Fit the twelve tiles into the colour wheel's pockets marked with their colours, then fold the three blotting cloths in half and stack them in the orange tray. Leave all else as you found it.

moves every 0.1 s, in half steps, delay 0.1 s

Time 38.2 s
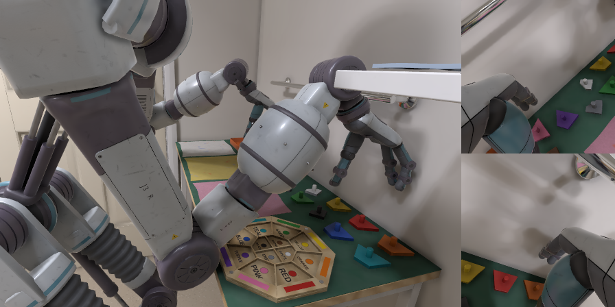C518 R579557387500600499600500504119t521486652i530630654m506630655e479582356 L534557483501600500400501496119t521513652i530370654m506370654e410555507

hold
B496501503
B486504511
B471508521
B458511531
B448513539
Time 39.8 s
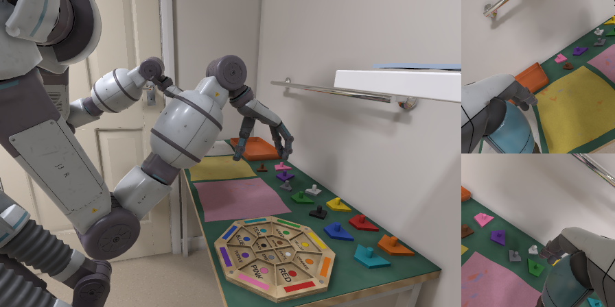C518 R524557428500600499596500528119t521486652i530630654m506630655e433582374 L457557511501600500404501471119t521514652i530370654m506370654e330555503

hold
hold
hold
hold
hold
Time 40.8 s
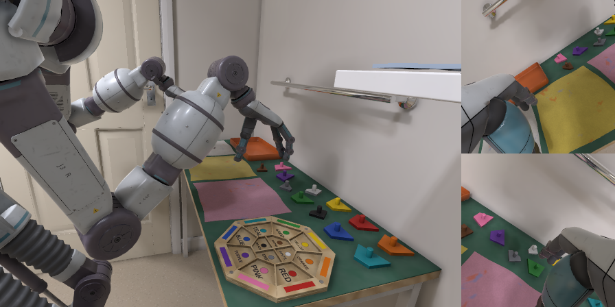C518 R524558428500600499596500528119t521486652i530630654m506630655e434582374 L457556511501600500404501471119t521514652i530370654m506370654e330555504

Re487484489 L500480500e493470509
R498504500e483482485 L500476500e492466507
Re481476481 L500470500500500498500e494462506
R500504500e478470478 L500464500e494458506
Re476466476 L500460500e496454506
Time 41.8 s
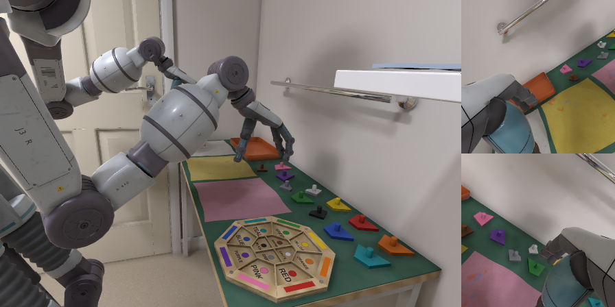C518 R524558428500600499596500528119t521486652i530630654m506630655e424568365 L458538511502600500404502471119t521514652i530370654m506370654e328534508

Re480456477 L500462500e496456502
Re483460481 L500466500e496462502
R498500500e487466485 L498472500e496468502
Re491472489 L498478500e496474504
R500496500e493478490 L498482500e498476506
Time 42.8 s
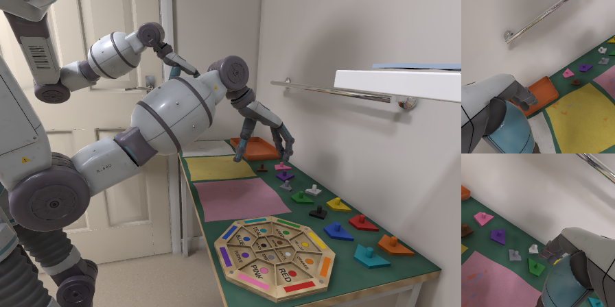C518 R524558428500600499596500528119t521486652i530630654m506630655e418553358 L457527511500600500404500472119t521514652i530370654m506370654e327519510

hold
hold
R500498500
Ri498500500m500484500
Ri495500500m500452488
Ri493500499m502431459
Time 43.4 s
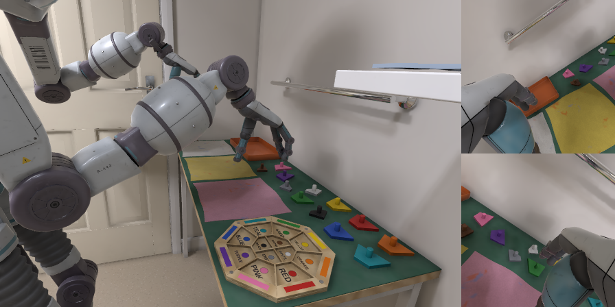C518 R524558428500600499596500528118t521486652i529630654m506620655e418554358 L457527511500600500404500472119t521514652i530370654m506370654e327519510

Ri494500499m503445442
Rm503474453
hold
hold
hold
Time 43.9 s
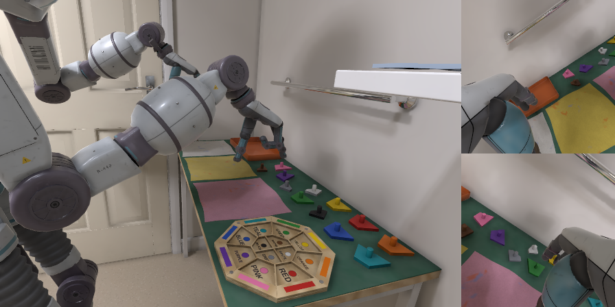C518 R524558428500600499596500528085t521486652i522629653m509555594e418554358 L457527511500600500404501472119t521514652i530370654m506370654e327519510

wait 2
R504500500t500502501i500490502e509500491
R506502502t500506501i500487502e519500483
R512506501t500509501i500485501e526500478
R518510503t500511501i500488500e532498475
R526512500t500511501i500489500e542496469
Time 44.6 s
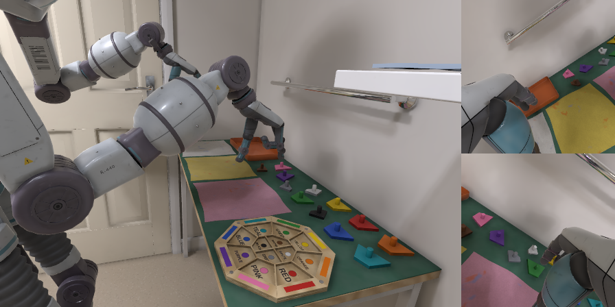C518 R525558428500600499596500528074t522491653i522616655m509555593e422554355 L457527511501600500404501472119t521514652i530370654m506370654e327519510

R528510502t500507499i500490500e551494462
R528516502t500504498i500490500e553494458
R528514502t500506499i500489500e555490458
R528512502t500508500i500489500e553488458
R528512500t499510500i500489500e553486460
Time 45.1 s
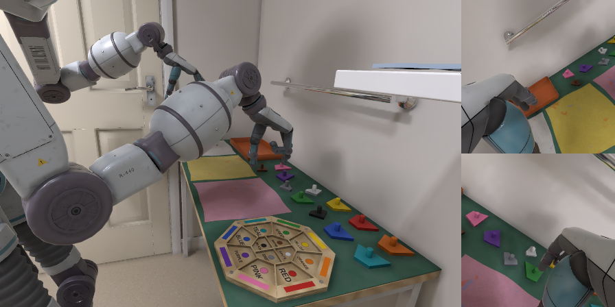C518 R533562429500600499596500528052t522504653i522599654m509555593e435552345 L457527511501600500404501472119t521514652i530370654m506370654e327519510

R526514500t500511500i501489500e551484462
R528514502t500512500i500496500e551482464
R530512502t500512500i500496500e552480466
R528514502502500502500t500511500e550480466
R528512502t500510500e550478468
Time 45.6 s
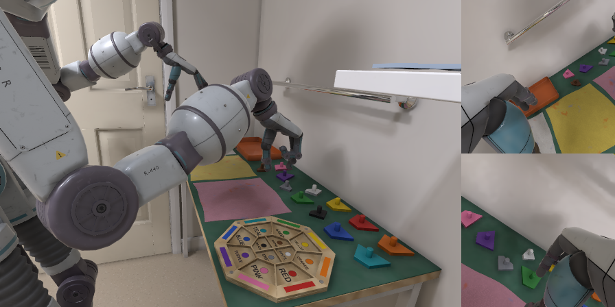C518 R540565430500600499596500528030t522521653i522587654m509555593e449547335 L457527511501600500404501472119t521514652i530370654m506370654e327519510

R528512502t500501500i500497500m500500499e548474470
R526514502t501508498i502488498m500500497e546474470
R528514500t500501500i500499500m499500500e544474475
R528514500i500501500m500500501e531482486
R528514502t500506499i500497499m500500499
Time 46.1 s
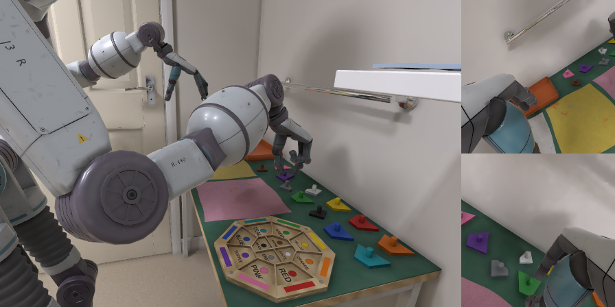C518 R547569430500600500596500528015t522531652i524578654m509555591e462541328 L457527511501600500404501472119t521514652i530370654m506370654e327519510

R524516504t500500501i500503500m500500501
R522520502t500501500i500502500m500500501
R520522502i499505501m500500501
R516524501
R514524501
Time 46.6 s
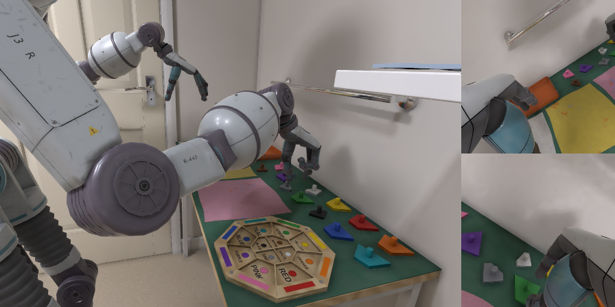C518 R554574431500600500596501528016t522532653i523583654m509555593e465539329 L457527511501600500404501472119t521514652i530370654m506370654e327519510

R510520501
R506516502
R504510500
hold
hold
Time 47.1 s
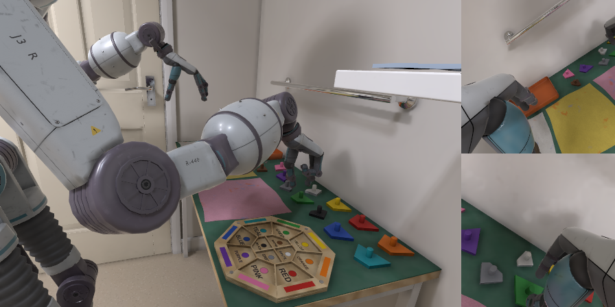C518 R557579431500600500596500528017t522532653i523584654m509555593e465539330 L457527511501600500404501472119t521514652i530370654m506370654e327519510

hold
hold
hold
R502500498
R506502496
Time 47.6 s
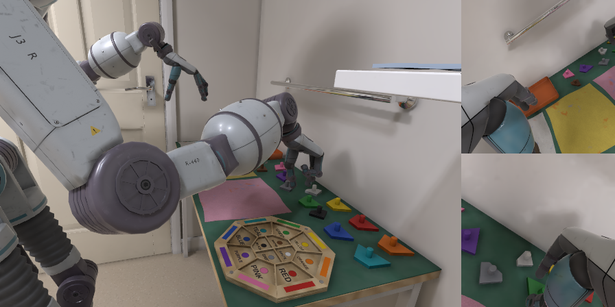C518 R557579431500600500596500528017t522532653i523584654m509555593e465539330 L457527511501600500404501472119t521514652i530370654m506370654e327519510

R508502493
R508502493
R509502491
R509504491
R507502491
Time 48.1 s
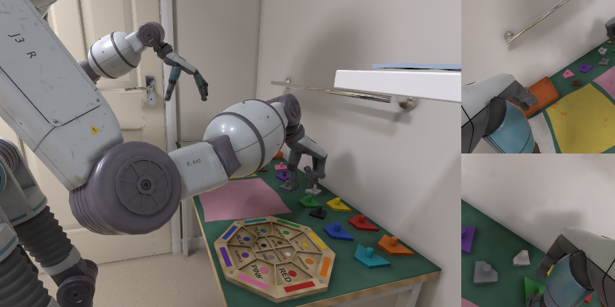C518 R559579429500600500596500528017t522532653i523584654m509555593e465539329 L457527511501600500404501472119t521514652i530370654m506370654e327519510

R508502493
R510502493
R510504493
R507504491
R507504491
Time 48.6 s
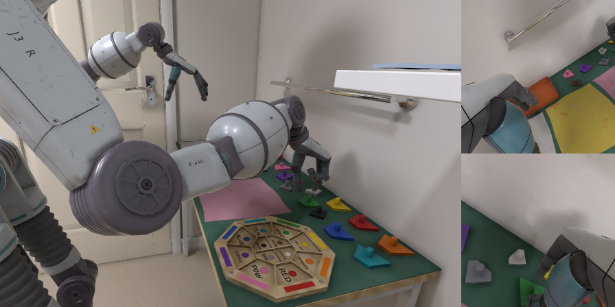C518 R561580427500600500596500528017t522532653i523584654m509555593e466538328 L457527511501600500404501472119t521514652i530370654m506370654e327519510

R507506491
R506508494
R504508496
R504508496
R506510496
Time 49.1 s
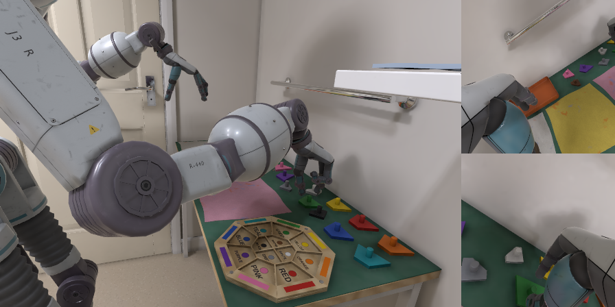C518 R562582425500600500596500528017t522532653i523584654m509555593e466538328 L457527511501600500404501472119t521514652i530370654m506370654e327519510

R504512498
R500512498
R500512500
R500512500
R500510500
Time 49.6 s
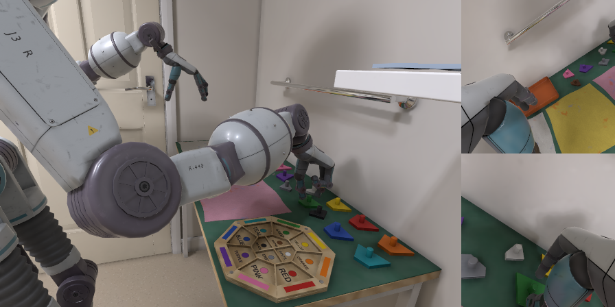C518 R563585425500600500596500528017t522532653i523584654m509555593e465538328 L457527511501600500404501472119t521514652i530370654m506370654e327519510

R500510500
R500510500
R500508500
hold
hold
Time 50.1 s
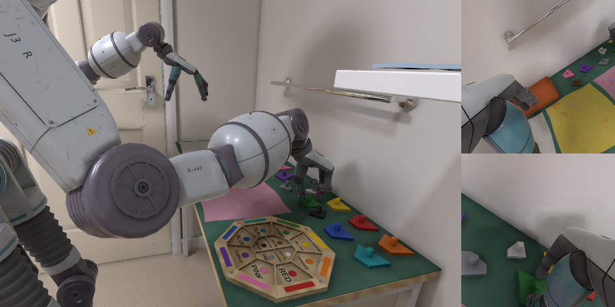C518 R563588425500600500596500528017t522532653i523584654m509555593e465539328 L457527511501600500404501472119t521514652i530370654m506370654e327519510

hold
Rt500503500i500498500
Rt500505500i501497500
Ri501496500
Rt499500500i500497500
Rt500497500i500497500
Rt500499500i499500500
Rt500505499i500497499m500500498
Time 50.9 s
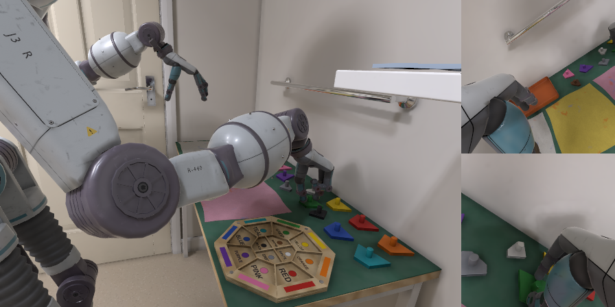C518 R563587425500600500596500528013t521534653i523579655m509555593e465539328 L457527511501600500404501472119t521514652i530370654m506370654e327519510

Rt500506499i500496499m500500496
Rt500505499
Rt500503500m500500496
Ri500499500m500500496
hold
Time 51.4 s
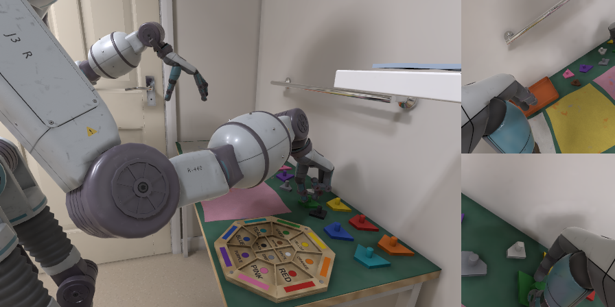C518 R563587425500600500596500528005t522540652i524576654m509555588e465539328 L457527511501600500404501472119t521514652i530370654m506370654e327519510

Rt500503500i500498500
Rt500504499i500496499m500500498
Rt501506499i501495499m500500498
Rt501506499i501495499m500500497
Rt501506499i501495499m500500497
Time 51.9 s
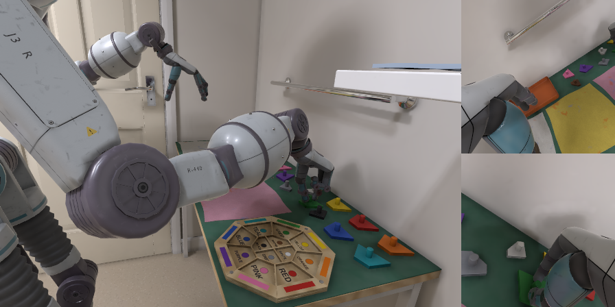C518 R563588425500600500596500528001t522543652i524573653m509555584e465539328 L457527511501600500404501472119t521514652i530370654m506370654e327519510

R500496500t501507498i501493498m500500497e506496496
R500488500t500508498i501492498m500501497
R500472500
R498456498m500501498
R491450487500494500500t501509498i501491498
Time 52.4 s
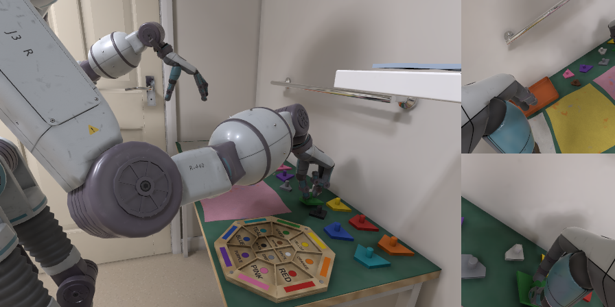C518 R563583425500600500596500528000t521544652i524572654m509556580e466538327 L457527511501600500404501472119t521514652i530370654m506370654e327519510

R475460462500482500500
R462478443500472500500
R455492431500468502500t502510497i502490497
R453498429500466502500
R453502429500466502500e486480393
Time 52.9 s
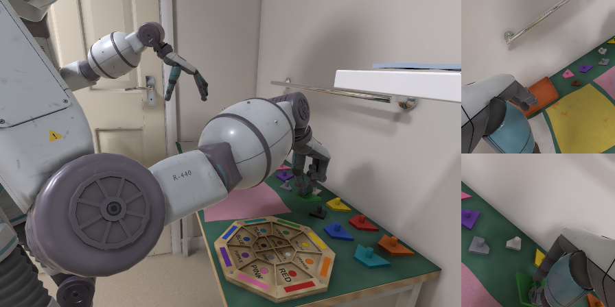C518 R555576412501600500588500547000t521544653i524572655m509556579e464537311 L457527511501600500404501472119t521514652i530370654m506370654e327519510

R453502431500466502500e486474395
R453502429500468502500e486468399
R453502429502468502500e484464401
R455502429502466504500e485460405
R459508435500470504500
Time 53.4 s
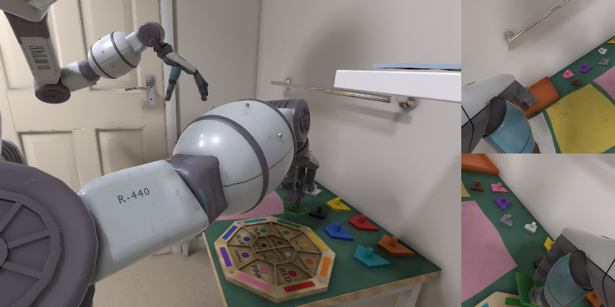C518 R542576394501600500570499571000t521544652i525572655m509556579e460530284 L457527511501600500404501472119t521514652i530370654m506370654e327519510

R468520450500476502500 L500500500
R478528470500484502500
R489528487
R498520496
hold
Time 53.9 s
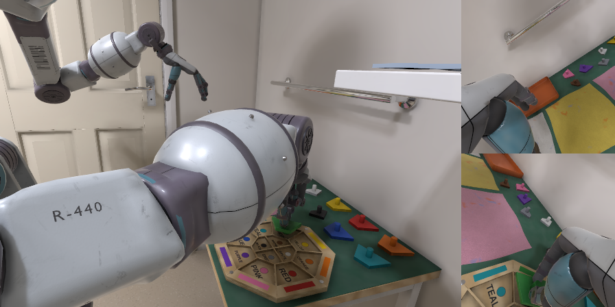C518 R536581385500600500558500581000t521544652i525572655m509556579e456525270 L457527511501600500404501472119t521514652i530370654m506370654e327519510

hold
Rt503510497
hold
hold
R500502500502504498500
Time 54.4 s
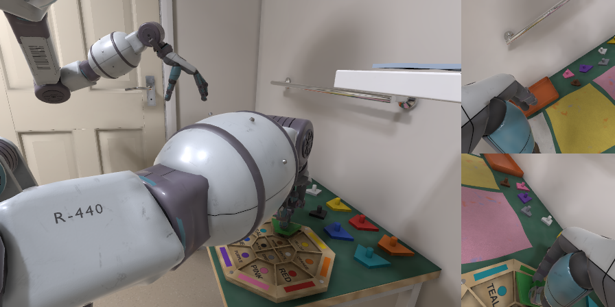C518 R536582385500600500558500581000t522544653i525572655m509556579e456525271 L457527511501600500404501472119t521514652i530370654m506370654e327519510

R500502500502508496500
R498502502502510496500
R498502502504512494500
R498504502504512494500
R498504502504512494500
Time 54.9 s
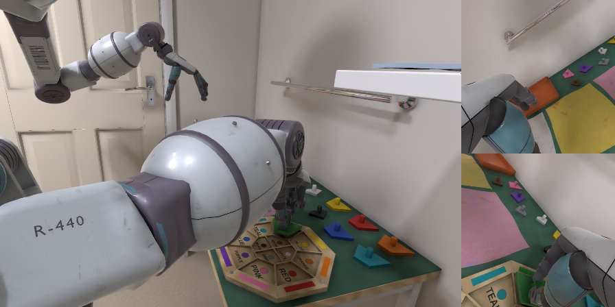C518 R536583385504600502565496576000t522544653i525572655m509556579e453527271 L457527511501600500404501472119t521514652i530370654m506370654e327519510

R498504502502510496500
R498508502502506498500
R500508500500502498500
R500508500
R500506500
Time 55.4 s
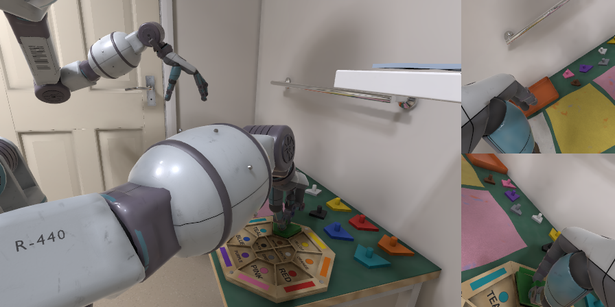C518 R536584386507600503569493572000t522544653i525572655m509556579e449530272 L457527511501600500404501472119t521514652i530370654m506370654e327519510

R500508500
R500510500
R500500500
hold
hold
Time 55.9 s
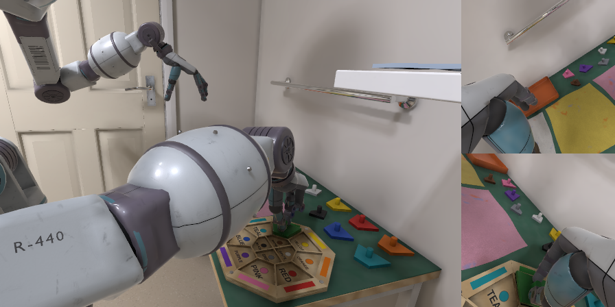C518 R536585386507600503569493572000t522544653i525572654m509556579e448530272 L457527511500600500404501472119t521514652i530370654m506370654e327519510

hold
hold
Rt504511498
hold
R500500500498500500500
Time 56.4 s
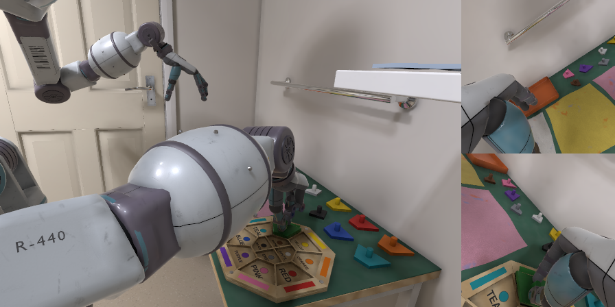C518 R536585386507600503569493572000t522544653i525572654m509556579e448530272 L457527511501600500404501472119t521514652i530370654m506370654e327519510

R498500500496498498500
R500500502494496498500
R500502500494496498500
R500504500
R498508500498498500500
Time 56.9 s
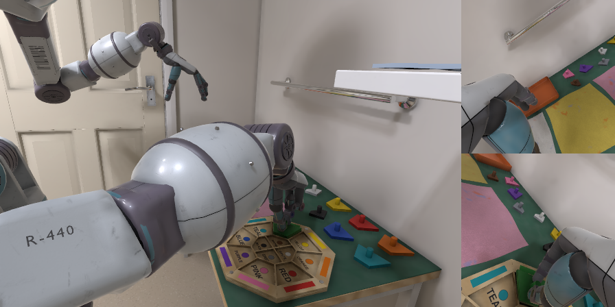C518 R536584386508600499567495574000t523544654i525572655m509556579e450530273 L457527511501600500404501472119t521514652i530370654m506370654e327519510

R498510500
R500500500500500500500
hold
hold
hold
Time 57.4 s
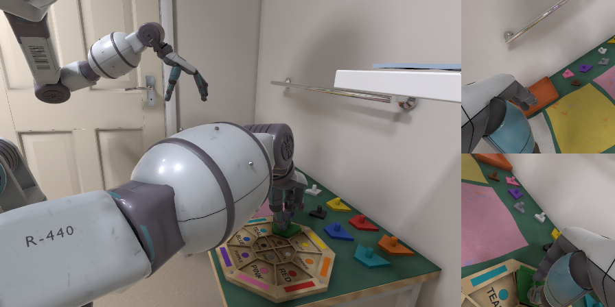C518 R536584386508600499567495574000t523544654i525572655m509556579e450530272 L457527511501600500404501472119t521514652i530370654m506370654e327519510

hold
hold
R500500500
R500498498500500502500
R500496498
R500494498
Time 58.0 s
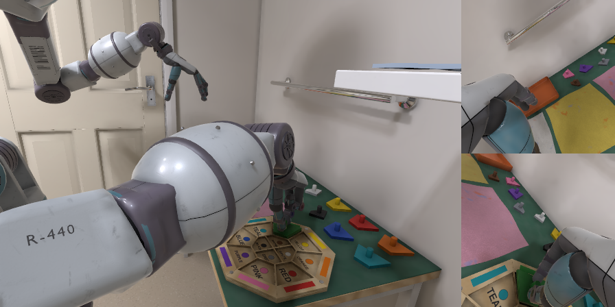C518 R536584386507600499567496574000t523544654i525572655m509556579e450530272 L457527511501600500404501472119t521514652i530370654m506370654e327519510

R500494500
R500494500
hold
hold
hold
R500502500498498500500t502511496
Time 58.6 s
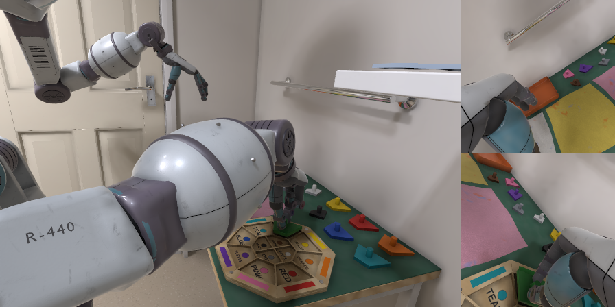C518 R536583386507600499567496574000t523544654i525572655m509556579e450529272 L457527511501600500404501472119t521514652i530370654m506370654e327519510

R500502500498496500500
R502500500498494502500
R502500500496492502500
R502500500494492502500
R500502502496494502500
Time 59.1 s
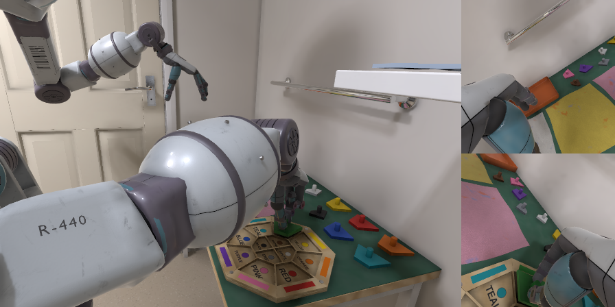C518 R536583385506600497563499577000t523544653i525572655m509556579e453528272 L457527511501600500404501472119t521514652i530370654m506370654e327519510

R500502502498496502500
R500504500
R500506500
R500506500
R498506500
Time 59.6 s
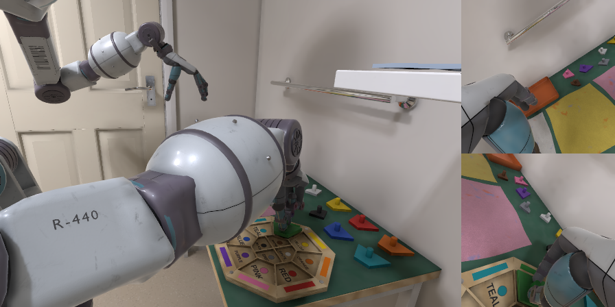C518 R536584386505600495561500579000t523544653i525572655m509556579e454527273 L457527511501600500404501472119t521514652i530370654m506370654e327519510

R500506500
R500506500t501510497
R500500500
hold
hold
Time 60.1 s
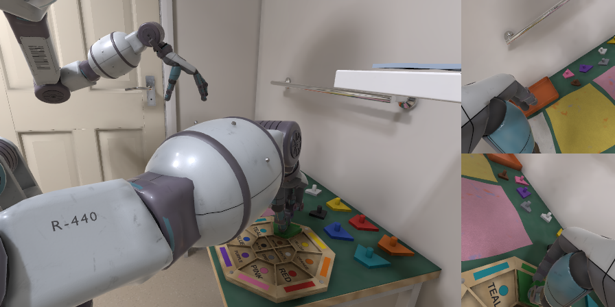C518 R536585386505600496561500579000t523544653i525572655m509556579e454528273 L457527511501600500404501472119t521514652i530370654m506370654e327519510

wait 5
R500502500
R500502502
R498502502
hold
R500502502
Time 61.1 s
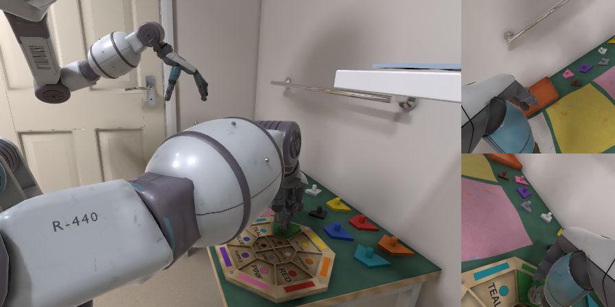C518 R536585386505600495561500579000t523544653i525572655m509556579e454528273 L457527511501600500404501472119t521514652i530370654m506370654e327519510

hold
R500502500
hold
R500504500
hold
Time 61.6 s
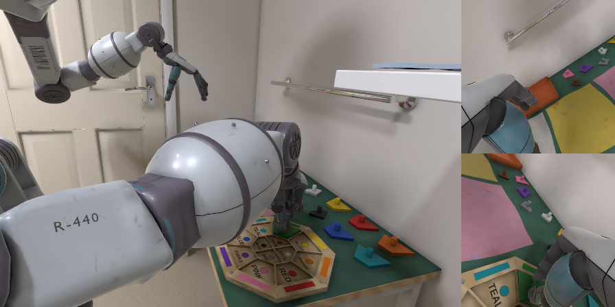C518 R536585386505600496561500579000t523544653i525572655m509556579e454528273 L457527511501600500404501472119t521514652i530370654m506370654e327519510

R498504500
hold
R500502500
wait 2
Rt501507498i501492498
Rt500502499i500498499
Rt500499500i500501500
hold
Ri500501500
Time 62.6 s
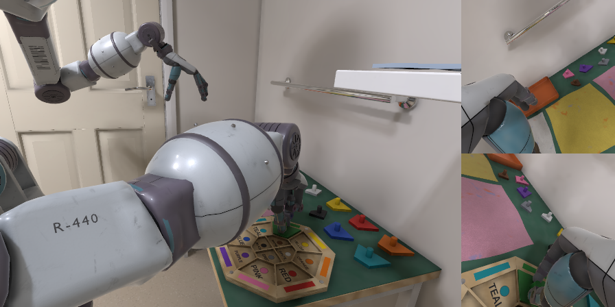C518 R536586386505600496561500579002t522542653i525573655m509556579e454528273 L457527511501600500404501472119t521514652i530370654m506370654e327519510

Rt500499500i500502500
Rt500497500i499504500
Rt500492500i499509500m500500502
Ri498511500m500498508
Ri498511500m500499505
Ri499506501m500499509
Rt500499500i500499500m500500507
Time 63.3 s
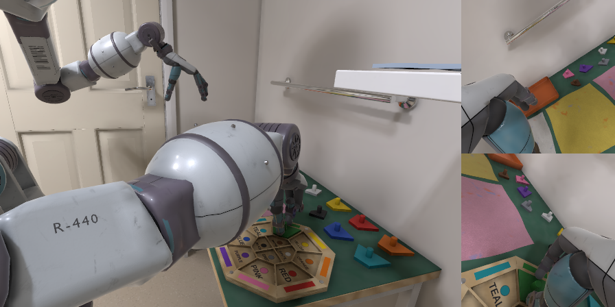C518 R536586386505600496561500579014t522534653i523584654m509554585e454528273 L457527511501600500404501472119t521514652i530370654m506370654e327519510

Ri500497500
Ri500497500
Rm500500502
hold
hold
R500492500
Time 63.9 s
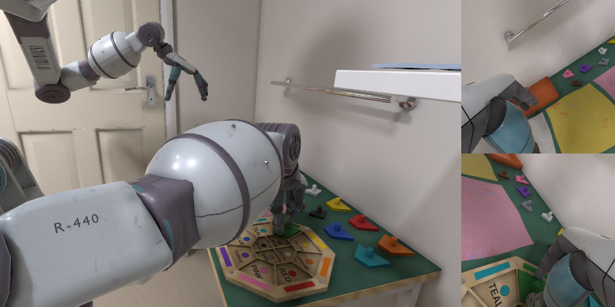C518 R536586386505600496561500579014t522534653i523583655m509554593e454528273 L457527511501600500404501472119t521514652i530370654m506370654e327519510

R500482500t500498500i500501500
R502464500
R504452504500502500500
R517456517502512500500i500501500
R532474530504524500500
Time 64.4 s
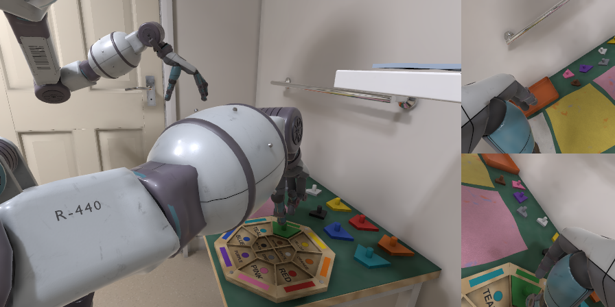C518 R537577387505600496563500578017t522532653i523584655m509554593e455527272 L457526511501600500404501472119t521514652i530370654m506370654e327519510

R543490537504530500500
R547498539504532498500
R545502539504534498500
R545504539504534498500
R545504539504532498500
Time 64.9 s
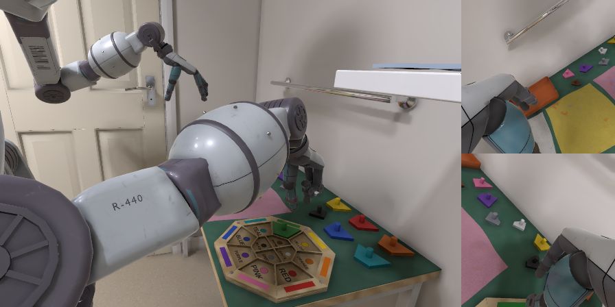C518 R548576396504600499582497557017t522532653i523584655m509554593e457534287 L457527511500600500404501472119t521514652i530370654m506370654e327519510

R545504541504532496500
R547504539502534496500
R547504539502532498500
R543508535502528498500
R538512527502522496500
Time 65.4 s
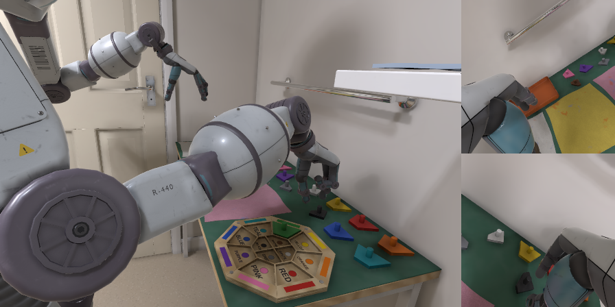C518 R560577406505600501595495531017t522532653i523584655m509554593e459540308 L457527511501600500404501472119t521514652i530370654m506370654e327519510

R527516516502512496500
R517516507
hold
R502504500500500500500
hold
